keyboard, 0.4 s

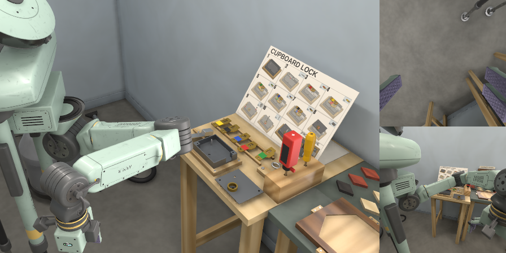R -237 792 577, 0 100 0, 11 0 99, 120. Base. Camera 932, 0 58 82, 100 0 0

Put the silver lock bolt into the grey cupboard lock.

> d26 f7 w61 q19 j1 x45
